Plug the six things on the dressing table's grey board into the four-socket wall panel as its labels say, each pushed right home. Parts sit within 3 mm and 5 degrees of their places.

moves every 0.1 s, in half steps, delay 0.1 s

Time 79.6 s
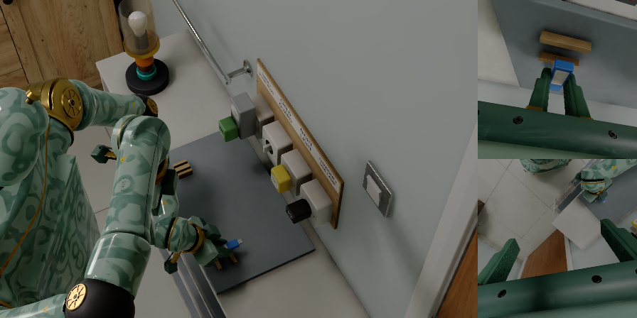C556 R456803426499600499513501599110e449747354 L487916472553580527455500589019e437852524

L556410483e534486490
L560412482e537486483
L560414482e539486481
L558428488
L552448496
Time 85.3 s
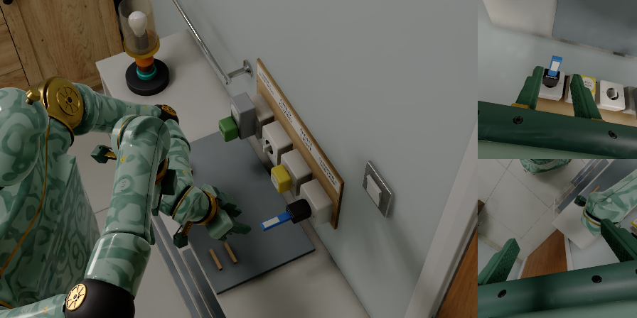C556 R457803426499600499513501599110e449747354 L496871462554580526456501590038e448851514

done
